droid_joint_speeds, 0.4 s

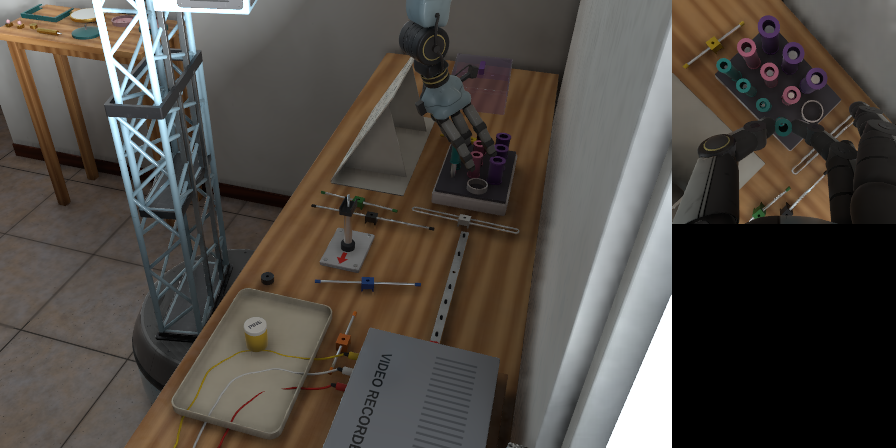R joints 6 59 -5 122 -40 -26 90, 635 -45 154, 36 17 -92, 52 -85 5, 17, tips 0 -23 175, 30 94 177, 0 18 178, -30 94 176. Torso joints 806. Camera 499 -1423 937, -9 79 -61, 99 11 0

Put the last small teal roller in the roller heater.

[-0.02, 0.18, -0.02, -0.09, 0.08, -0.08, -0.07, 0.98, 0.000, 0.000, 0.000, 0.000, 0.000, 0.000, 0.000, 0.000, 0.000, 0.000, 0.000, 0.000, 0.000]
